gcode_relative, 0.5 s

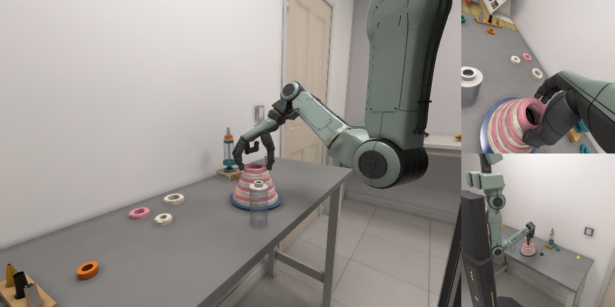R 430 -21 129, 2 1 -100, 79 61 3, 73, tips 20 7 149, 31 99 150, 8 98 150, -13 50 72. Camera -10 541 329, 68 -70 -22, -72 -70 -3

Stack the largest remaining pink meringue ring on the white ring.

G91 G1 X0.0 Y0.0 Z0.0 A0.0 B0.0 C0.0 S77.9
M100 (thumb) -0.2 -9.4 -0.7
M100 (index) 0.5 5.5 0.2
M100 (middle) -0.1 5.8 0.5
